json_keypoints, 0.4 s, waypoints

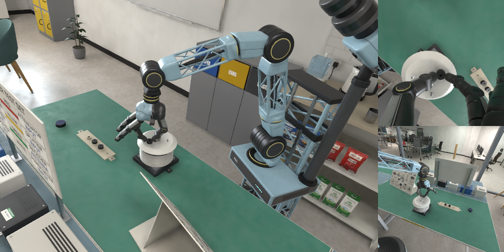R 641 -84 161, 0 0 -100, 96 -29 0, 16, tips 0 -20 176, 30 124 157, 0 19 178, -30 125 156. Base. Camera 904 725 826, -39 -72 -57, -91 40 12
{"arm": {"points": [640.8, -84.1, 281.2, 624.1, -78.7, 161.1, 658.6, -89.3, 161.3], "thumb": [0.0, -20.3, 175.6], "index": [30.3, 124.5, 156.9], "middle": [0.0, 19.1, 178.2], "ring": [-30.3, 124.5, 156.5]}, "base": [0.0, 0.0, 0.000]}

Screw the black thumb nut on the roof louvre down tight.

{"arm": {"points": [641.1, -83.9, 279.0, 631.2, -69.1, 158.9, 651.4, -99.2, 159.0], "thumb": [0.0, -22.2, 176.6], "middle": [0.0, 17.3, 178.0], "ring": [-30.3, 124.6, 156.4]}}
